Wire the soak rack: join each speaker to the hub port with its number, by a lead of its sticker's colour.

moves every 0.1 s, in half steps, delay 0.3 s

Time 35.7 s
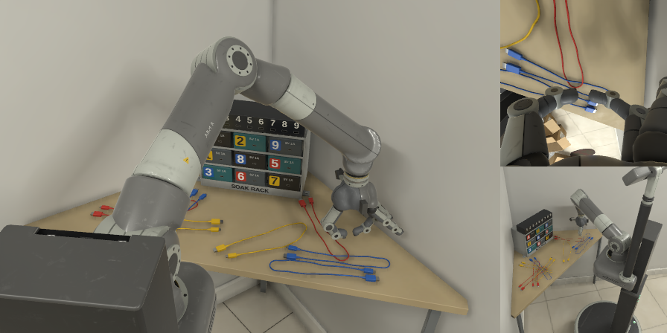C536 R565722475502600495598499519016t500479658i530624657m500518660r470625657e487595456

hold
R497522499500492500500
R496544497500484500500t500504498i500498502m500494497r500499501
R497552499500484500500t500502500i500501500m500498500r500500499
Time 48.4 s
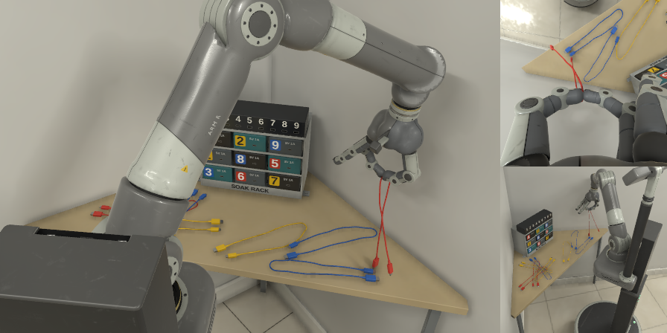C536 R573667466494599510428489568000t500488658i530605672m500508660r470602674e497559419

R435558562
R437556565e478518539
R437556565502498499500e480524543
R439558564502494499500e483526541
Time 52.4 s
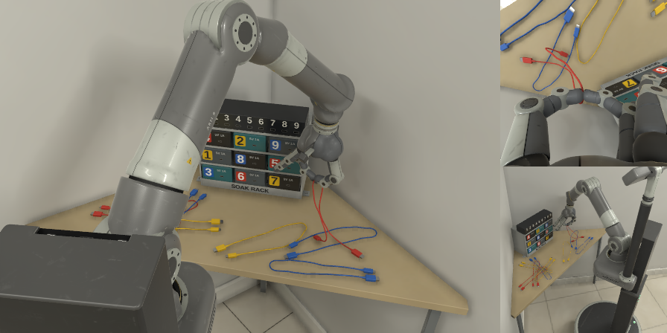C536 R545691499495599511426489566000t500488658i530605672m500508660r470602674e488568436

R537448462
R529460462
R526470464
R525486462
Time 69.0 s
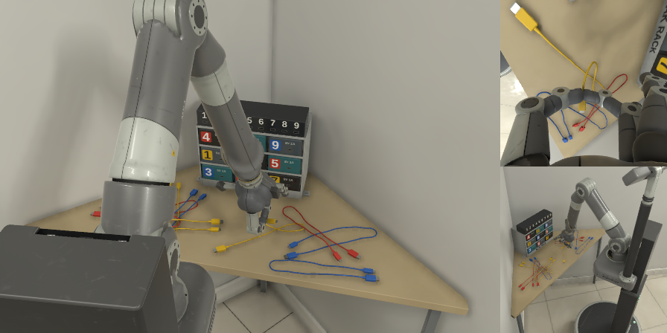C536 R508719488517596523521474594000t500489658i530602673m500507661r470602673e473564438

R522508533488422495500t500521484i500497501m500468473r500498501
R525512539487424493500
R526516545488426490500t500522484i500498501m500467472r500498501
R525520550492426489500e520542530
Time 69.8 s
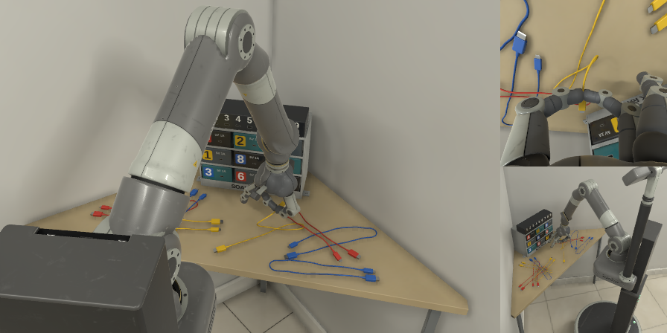C536 R518723505502599514418494557000t500489659i530598675m500508661r470598674e489577445

R516508546502480495500
R508502532501492497500
R502500517t500522483i500498501m500466471r500499501
Rt500519486i500494502m500470476r500495503
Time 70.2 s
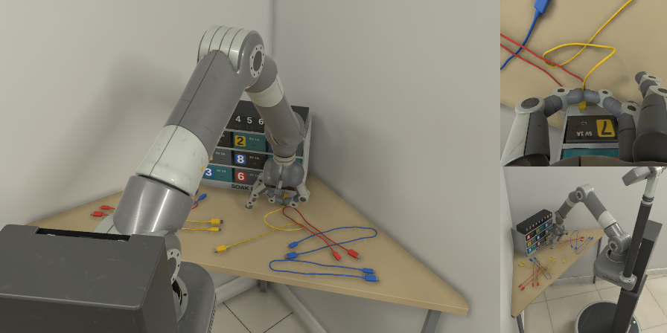C536 R523727516503599513404500527000t500489659i530596676m500507661r470595675e492585449

Rt500516489i500491503m500474481r500493503
Rt500513492i500493503m500479486r500493503
R501500502501498502500t500512492i500499501m500480487r500498501
R503500510502498504500i500503499r500502499
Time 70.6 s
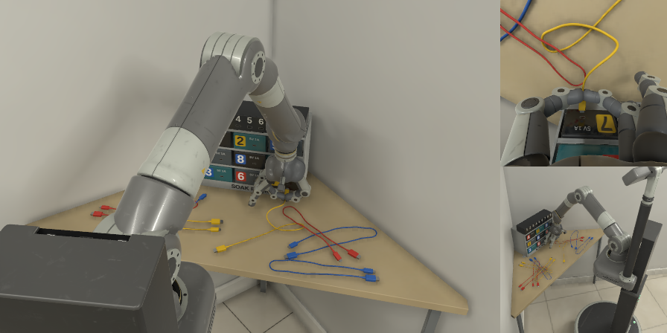C536 R525728521504599513403501523000t500489659i530593677m500507661r470593677e492588450

R504500516503498505500i500505498r500504498
R501500515t500510493i500505498m500483489r500505498
R501500511501498502500t500508495i500507497m500487492r500507497
R501500506t500506496i500510495m500491494r500510495
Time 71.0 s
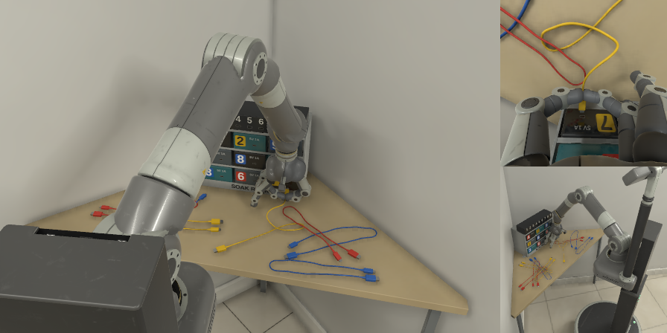C536 R525728522502599514402499522000t500489659i530590678m500507661r470590678e494589450

R503498505500498500500t500505497i500513493m500492496r500513493
R502496504502496499500i500514493r500514493
R499492503504494500500i500512493r500512493
R499488503504492500500m500491495r500508495
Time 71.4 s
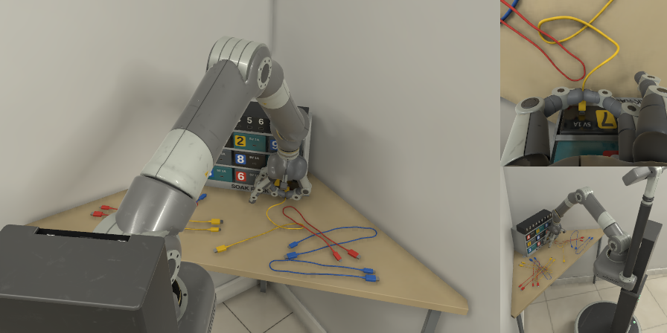C536 R525728524500599514402497521000t500488659i530598674m500507662r470598674e495591450

R502486504502492499500t500506496i500504497m500491494
R501486506502494499500m500490494
R500488509502496499500t500507495m500489493
R500490513503496501500t500508495m500488493r500501499
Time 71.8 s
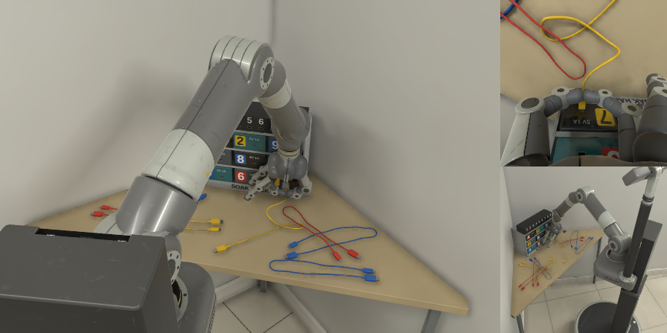C536 R525726524500599516401497516000t500488660i530612667m500507662r470612667e496589449

R502492517m500487492
R504494520502498499500t500509494r500501500
R503494523m500486491
R500496518t500510493m500485490r500499501
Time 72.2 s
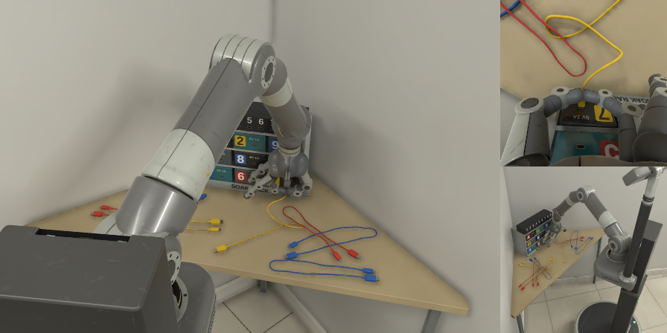C536 R525725525499599517401497513000t500487660i530613666m500508662r470613666e497589448

Rt500511493i500499501m500484490
hold
Rt500512492i500498501m500483489r500499501
Rt500511492
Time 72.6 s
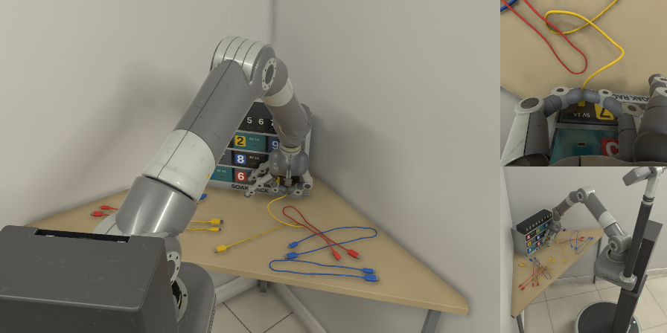C536 R526724526499599516401497513000t500487660i530613666m500508662r470613666e497590449

R500498509t500506494i500503498m500490492r500503498
R501500502t500498497i500510493m500502496r500508493
Rt500493499i500512491m500510498r500512491
R501498502t500492499i500509492m500511499r500510492
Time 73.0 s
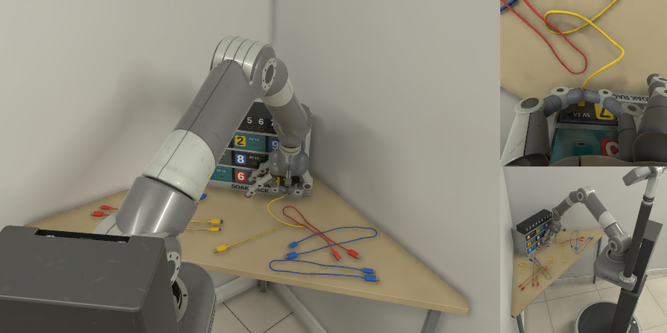C536 R526725526499599517401497513000t500487660i530612667m500508662r470613667e497589449

Rt500492500m500510501
R500500500t500493500i500503497m500504501
R500500496t500497500i500503497
R497496490t500501500i500503497
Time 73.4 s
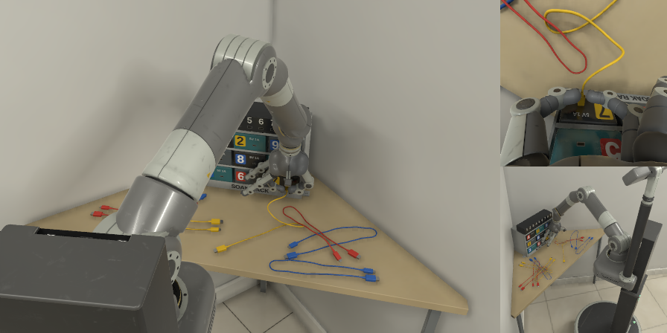C536 R526724526500598517401497513011t500482658i530622660m500516660r470624657e497589448

R492482481500496500500i500503497
R480470472500490500500i500503497
R462464466497478499500i500503497
R440468464496462500500
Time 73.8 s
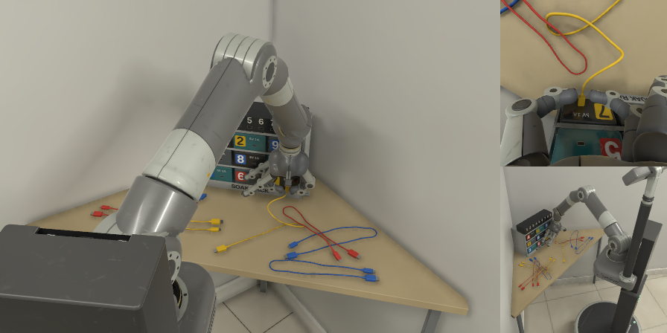C536 R525723524499598517401497511016t500479658i530619662m500519660r470625657e497587447

R420478468495446498500i500506494
R408488472495436498500
R403496475493432499500e478482498
R404502477493432499500
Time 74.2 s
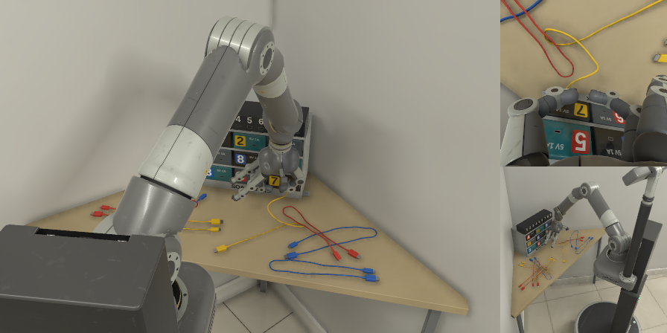C536 R513716517496599515401498484015t500480658i530618663m500519660r470625657e495577441

R403506479495432498500
R404506481495432496500
R406506480497434495500
R408510481497436495500
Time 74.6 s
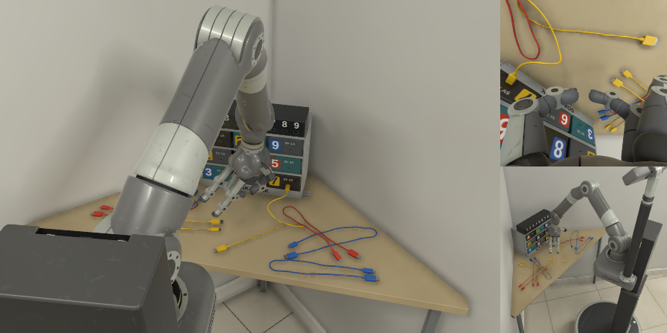C536 R491717511492599507423498436015t500480658i530619662m500519660r470625657e490574441

R424514484496446497500e490510510
R441518486496458497500e506516511
R462522493499472498500e510518510
R480522497500486500500
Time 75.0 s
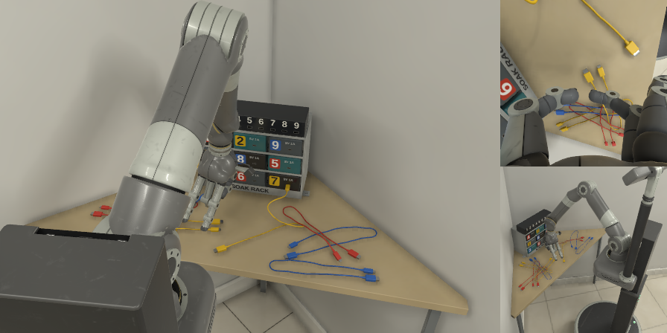C536 R472719507494600501461499408015t500480658i530619662m500519660r470625657e484574443

R492514498
hold
R500500500500500500500
R500500500
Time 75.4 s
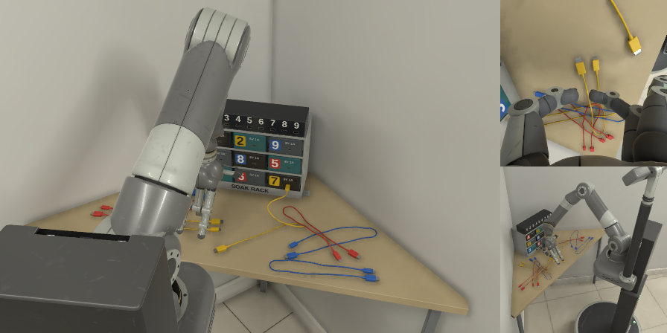C536 R466723506495600500474499403015t500480658i530619662m500519660r470625657e485577446

R500504500501500502500
R499524498503498505500
R498544496503496510500e543538509
R498552496502498512500e554546508
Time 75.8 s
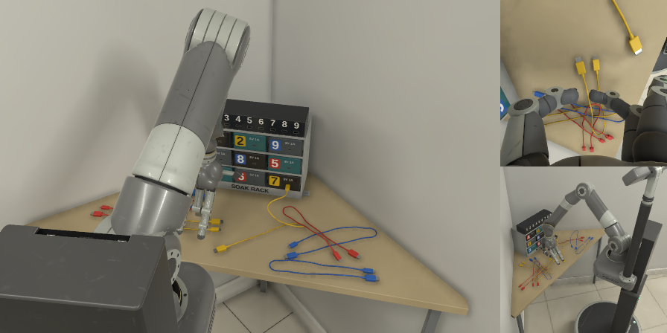C536 R466723506494600500474499403015t500480658i530619662m500519660r470625657e486577446

R499546498503498510500e540542508
R499536498
R497526499501500502500
R500518500
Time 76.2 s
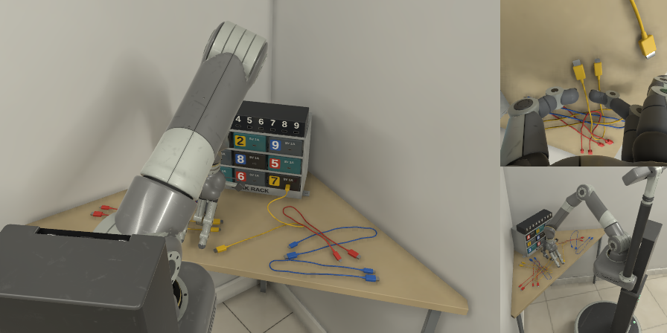C536 R466733505487599502477499403015t500480658i530619662m500519660r470625657e494586448

R502510499
R499506498i500505495
Ri500506495
Ri500506494
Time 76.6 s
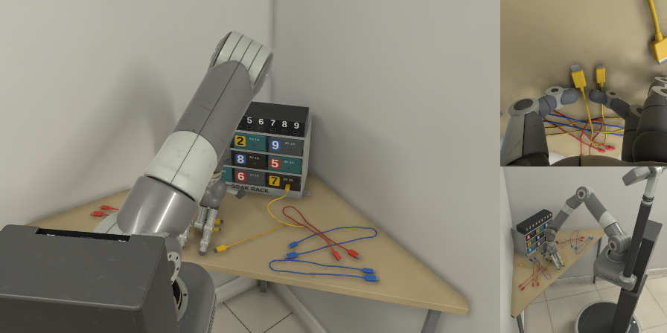C536 R465737505486599501477498403015t500480658i530620661m500519660r470625657e495589449

Ri500506494
Rt500499501i500505495
Rt500504500i500503497m500495500
Ri500502498
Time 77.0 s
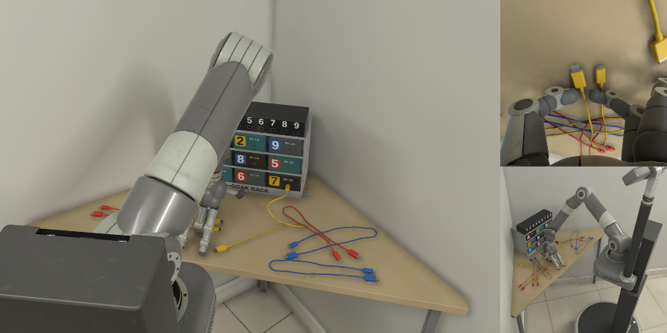C536 R465737505486599502477498403015t500480657i530623659m500518660r470625657e495589449

hold
Rt500503501m500496501
Rt500503501m500496501
Rt500503501m500496501
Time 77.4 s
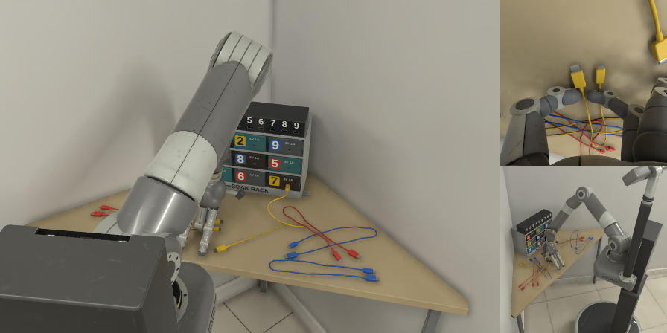C536 R465737505486599502477499403007t500484657i530623659m500514659r470625657e495589449

Rt500503500m500495500
Rt500504500m500495500
Rm500495500
Rt500504500m500495500
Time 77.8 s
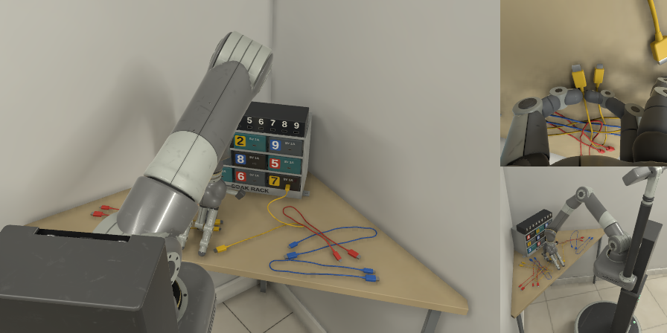C536 R465737505486599502477499403000t500487657i530622659m500510660r470625657e495589449

Rt500501500m500499500
Rt500501499i500502498m500496498r500499501
Rt500503498i500499501m500493496r500496503
Rt500504497i500494505m500491495r500492507
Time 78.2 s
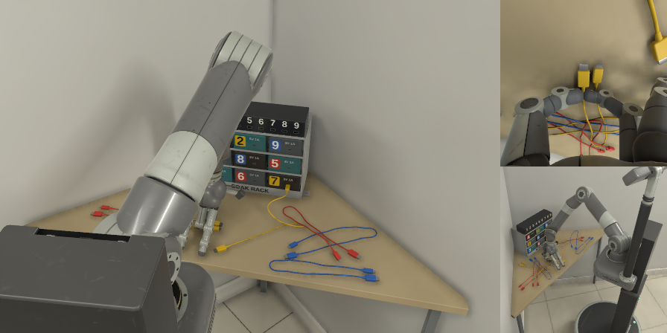C536 R465737505486599502477499403000t500488658i530622659m500509661r470625657e495589449

R500502500i500491507r500492507
R500498500i500489508r500492506
R501492502i500489508r500492506
R502480504i500491507r500492506
R501474502i500494505r500492505
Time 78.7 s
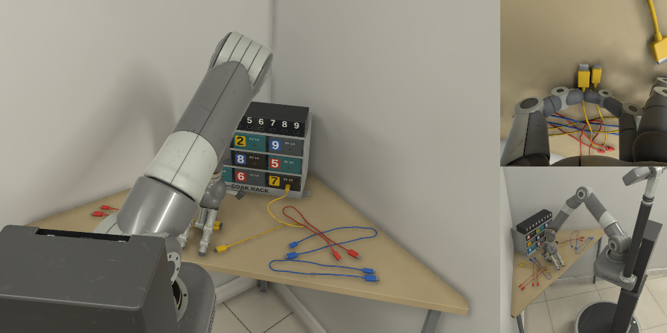C536 R465737505486599501477498403000t500488657i530620661m500507660r470618663e495589449

R500482500t500504498
Rt500503499m500495498r500497502
Rt500502500i500502498m500497499r500498501
Ri500503498r500499500
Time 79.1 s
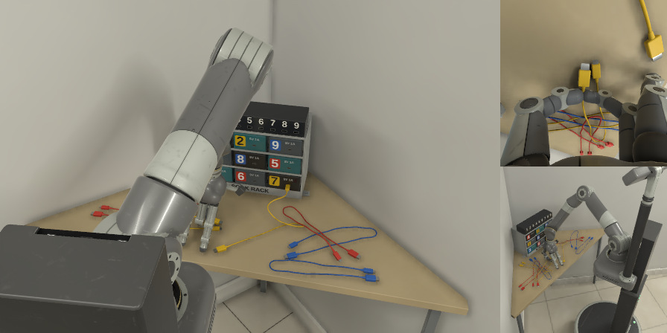C536 R465733505486599502477498403000t500488657i530608670m500507660r470608670e495586447

Rt500502499r500502498
R500498500i500501499r500502498
R499488498i500503498
R496478493500504500500
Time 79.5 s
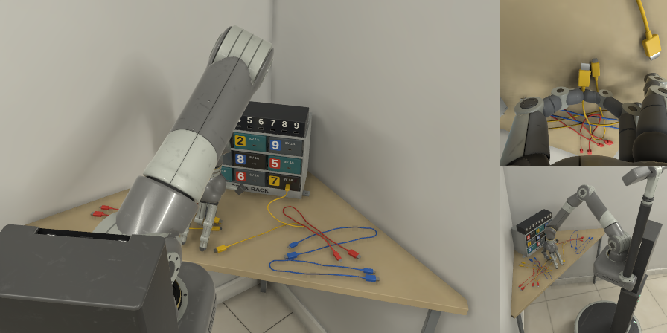C536 R465733505486599502477499403000t500488658i530609669m500508660r470605672e495586447

R490478476495516498500i500501499
R481488460491526496500i500501499
R474500446488536495500m500496497
R469508437487542493500t500503498i500498501m500495497r500498501
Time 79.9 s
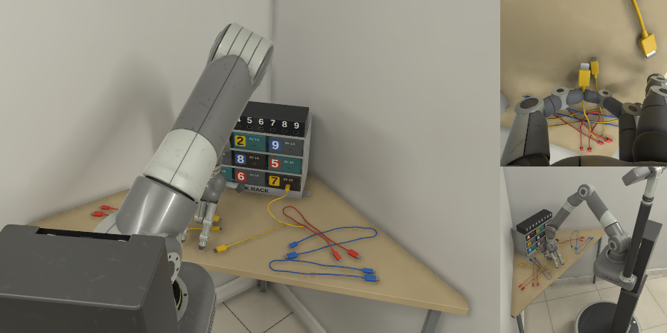C536 R465730504486599502474499404000t500488658i530614666m500508661r470606670e494582445

R470514435486542494500i500495503m500494497r500495503
R471516436486540496500t500504498i500493505m500493496r500493504
R476520447487534498500i500492505r500493504
R481522460490526498500t500505497i500492505m500492495r500493503
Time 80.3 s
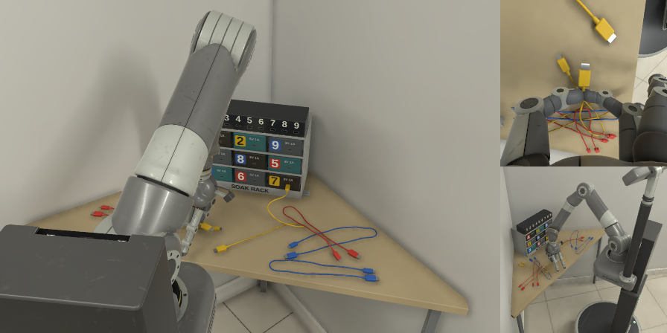C536 R459730492490599497448492415000t500488658i530612667m500507660r470606670e484577446

R488524477493514499500i500496502r500495502
R495522491496504502500i500496502r500496502
Rt500504498i500497501m500493496
R502504499500500500500t500502499m500496498r500501500
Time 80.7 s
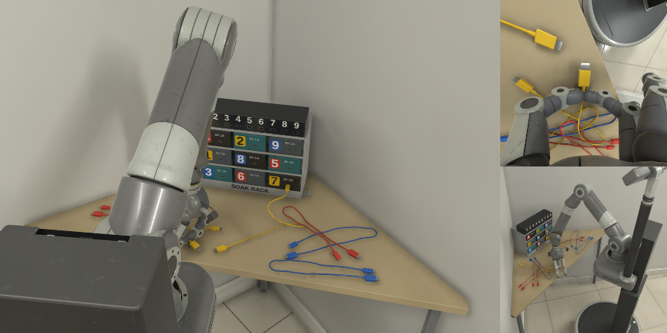C536 R454735481491599491429487431000t500488658i530603673m500507660r470598675e479578448

Ri500500499r500505498
Ri500504498r500508496
Rt500502499i500505497m500497498r500508496
Rt500499500i500510495m500500499r500511494
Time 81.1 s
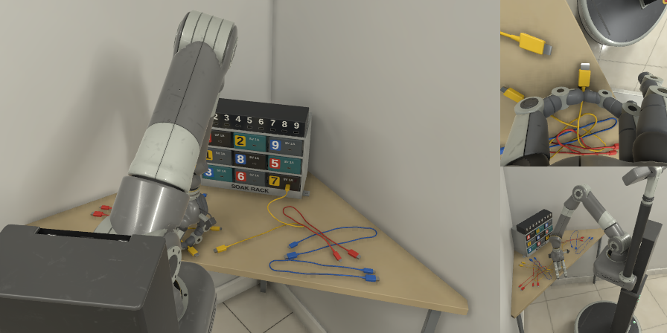C536 R454737480490599490428486432000t500488658i530600674m500507660r470596676e479579449

Rt500495500i500516490m500507500r500516489
Rt500492500i500518488m500510500r500516489
R500500500t500492500m500510500r500515489
Rt500493500i500507494m500506500r500510492
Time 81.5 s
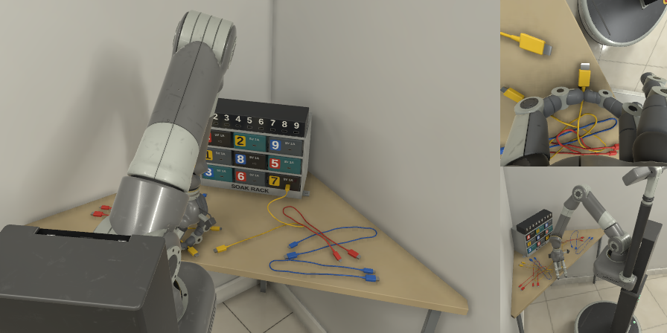C536 R454737480490599490429486431000t500488658i530608670m500508660r470607670e479579449

Rt500494501i500505496
R500500500i500504496
hold
hold
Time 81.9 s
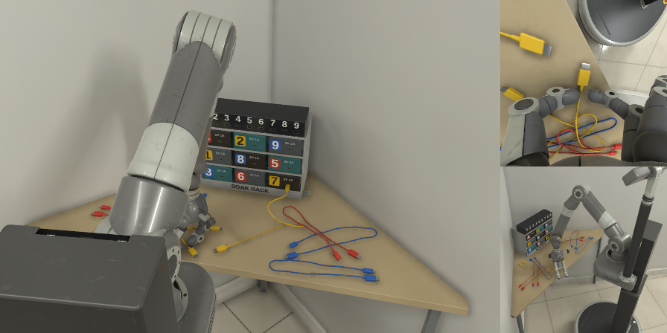C536 R454737480490599490429486431014t500480657i530621660m500518660r470623658e479579449

R500500500
R500498500
R500492500t500499501
R500480500t500501501
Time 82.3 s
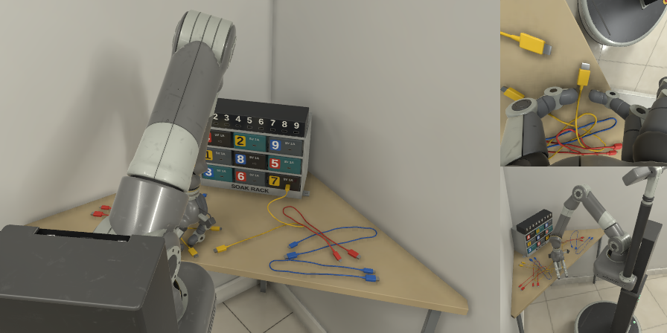C536 R454737480490599490429486431017t500478657i530624657m500518660r470625657e479579449

R500470500500502500500t500502500
R496466502500510500500
R491466505500522500500
R485470506500538500500
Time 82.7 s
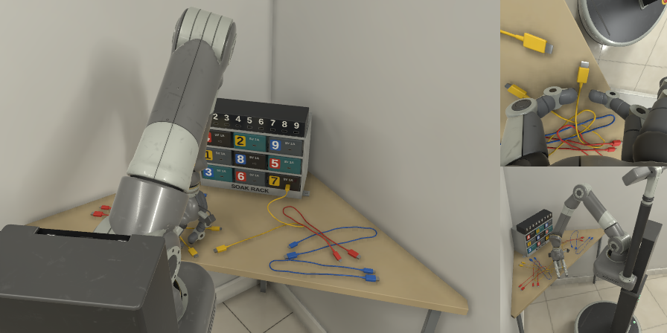C536 R454733480490599491428486432017t500478658i530625657m500518660r470625657e479576447

R480476509502554499500
R475482513502568499500t500501500e457476491
R472486515501576497500
R470488516501580497500
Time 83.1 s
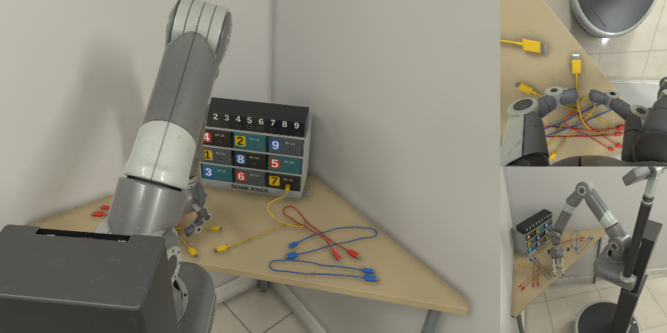C536 R451726482488599494412487454016t500479658i530625657m500518660r470625657e476570443

R471492513501580497500
R471494513501580497500
R471494513501580497500
R471494513501580497500
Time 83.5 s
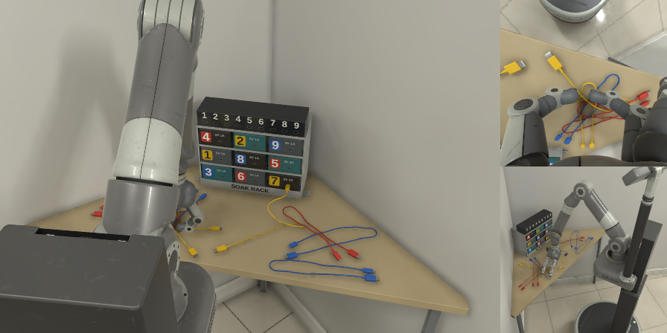C536 R444724485489599502401489513015t500480658i530625657m500518660r470625657e463566442

R472494515499580498500
R470496516499580498500
R469496514499580498500
R469496514498580496500
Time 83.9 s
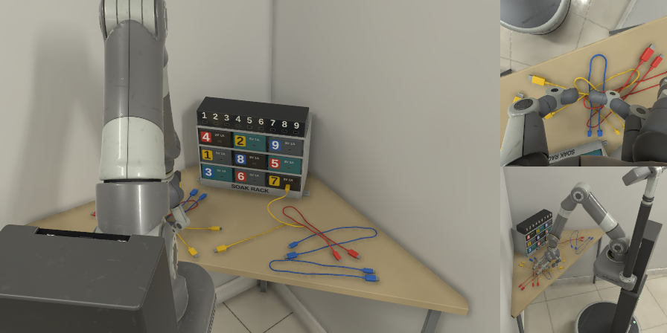C536 R438722488494600507427490568015t500480658i530625657m500518660r470625657e448565441

R469496514498580496500
R469496514499580498500
R472496515499580498500e413522481
R472496515499580498500e414528480
